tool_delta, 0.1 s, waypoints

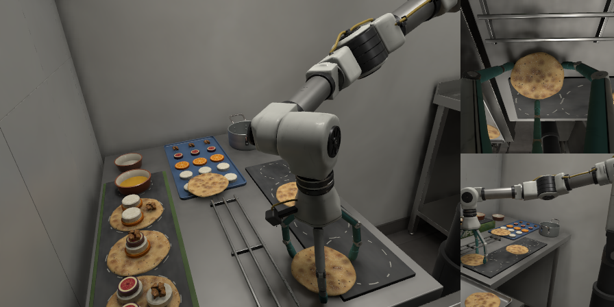R 147 483 429, 13 99 4, 23 -7 97, 117, tips 0 -63 199, 57 33 199, -57 33 200. Base. Camera 499, -3 45 89, 100 7 0

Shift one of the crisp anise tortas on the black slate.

R500499499500500501482t500501501i492495500m509495500 B499500500
